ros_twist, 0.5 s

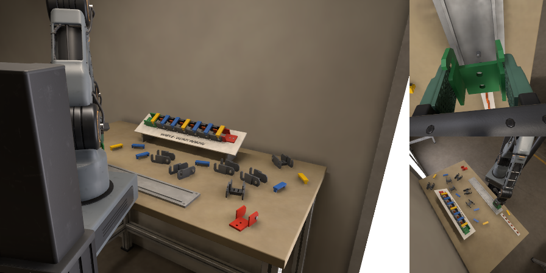R 388 149 90, 0 -1 -100, -93 36 0, 55. Base. Camera -558 -397 489, 94 13 -33, 15 -99 3

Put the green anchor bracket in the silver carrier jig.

twist: {linear: {x: 0.001, y: 0.020, z: -0.028}, angular: {x: 0.00, y: 0.00, z: 0.00}}
gripper: {position: 0.046}
cmd_vel: {linear: {x: 0.000, y: 0.000}, angular: {z: 0.000}}
